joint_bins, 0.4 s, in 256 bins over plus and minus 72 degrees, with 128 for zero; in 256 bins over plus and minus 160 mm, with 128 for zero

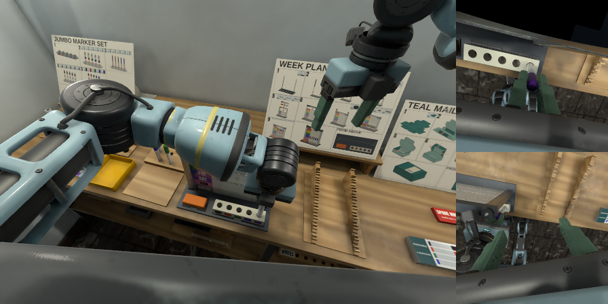R joints 121 42 -91 104 107 -99 51, 431 -200 381, 0 -1 -100, 21 -98 0, 80. L joints 100 1 -104 100 76 -77 91, 370 -78 154, 18 -3 -98, -19 -98 -1, 16. Torso joints 503. Base. Head 4 48. Camera 112 5 626, 67 5 -74, 7 -100 0

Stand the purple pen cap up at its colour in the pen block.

128 128 128 128 128 128 128 185 127 128 127 128 127 129 128 1 128 128 128 128 128 128
